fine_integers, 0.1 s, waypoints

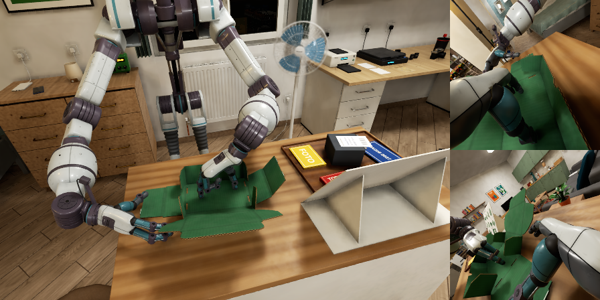R 779 -143 41, -39 85 -35, 91 41 -2, 119, tips 22 -32 141, 30 148 142, 6 149 142. L 723 59 21, 0 -1 -100, -9 100 -1, 71, tips 18 6 152, 21 -117 155, 9 -54 91. Base. Camera 1359 -29 640, -80 16 -57, 23 97 -5
77889,-14323,4076,-10935,-16711,-7388,11900,2155,-3220,14146,2966,14761,14152,593,14887,14180,72279,5900,2061,1423,-31359,226,7129,1796,634,15196,2106,-11650,15468,862,-5418,9143,0,0,0

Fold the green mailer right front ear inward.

77913,-9567,2779,-10985,-16740,-7376,11900,2163,-3429,14028,2959,14856,14105,595,14948,14164,72148,5836,459,1525,-31271,306,5611,2158,109,15286,2114,-11737,15465,866,-5422,9073,5,9,8
